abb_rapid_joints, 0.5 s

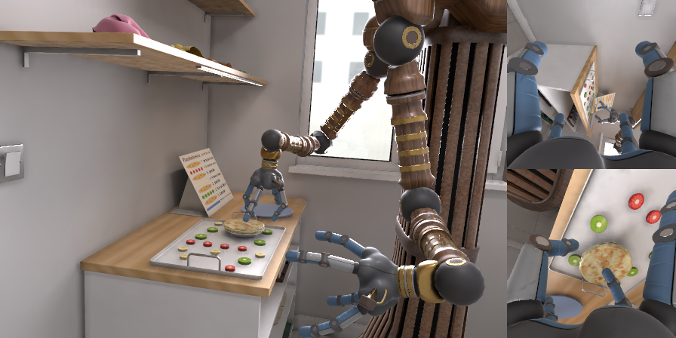R joints 53 43 -110 119 36 -98 85, 470 -74 104, 7 -2 -100, 97 -24 8, 72, tips 0 -46 179, 144 0 159, 0 46 179, -146 0 157. L joints 25 -14 64 96 88 -107 131, 239 561 143, 92 -31 -25, 39 62 68, 195, tips 0 110 179, 110 0 179, 0 -110 179, -110 0 179. Torso joints 519. Base. Camera 213 1417 512, 20 -97 -16, -98 -21 5
T_ROB_R: MoveAbsJ [52.5,43.2,-110.5,118.7,35.9,-97.7,84.9], vmax, fine, tool0;
T_ROB_R: g_MoveTo 72.0;
T_ROB_R: Set_thumb [0.0,-45.7,178.6];
T_ROB_R: Set_index [144.2,0.0,159.3];
T_ROB_R: Set_middle [0.0,45.9,179.0];
T_ROB_R: Set_ring [-145.9,0.0,157.3];
T_ROB_L: MoveAbsJ [25.4,-14.5,64.0,95.9,87.6,-106.5,130.7], vmax, fine, tool0;
T_ROB_L: g_MoveTo 195.4;
T_ROB_L: Set_thumb [0.0,109.7,178.9];
T_ROB_L: Set_index [109.7,0.0,178.9];
T_ROB_L: Set_middle [-0.4,-110.0,178.8];
T_ROB_L: Set_ring [-109.8,0.0,178.8];
Set_torso [518.7];
Set_base [0.0,0.0,0.0];

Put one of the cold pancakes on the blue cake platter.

T_ROB_R: MoveAbsJ [49.7,37.3,-104.4,114.5,30.3,-102.3,99.9], vmax, fine, tool0;
T_ROB_R: g_MoveTo 71.8;
T_ROB_R: Set_thumb [0.0,-45.3,178.0];
T_ROB_R: Set_index [146.7,0.0,157.7];
T_ROB_R: Set_middle [0.0,45.6,178.9];
T_ROB_R: Set_ring [-146.0,0.0,157.3];
T_ROB_L: MoveAbsJ [25.4,-14.5,64.0,96.0,87.7,-106.6,130.8], vmax, fine, tool0;
T_ROB_L: Set_middle [0.0,-109.8,178.8];
Set_base [0.1,0.0,0.0];
